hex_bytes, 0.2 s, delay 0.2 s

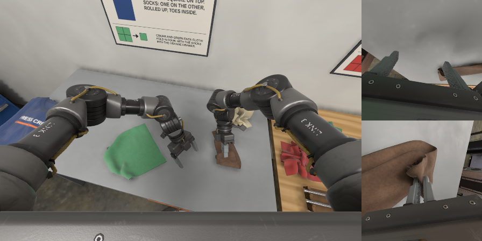R 218 706 303, 10 78 -62, 11 -63 -77, 8. L 36 683 278, 38 86 -33, 67 -1 74, 100. Base. Head 0 54. Camera 1561, 0 81 58, 100 0 0

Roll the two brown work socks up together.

7FA7E47EC7EA7F07F8C96800800800800800800187800800800800800
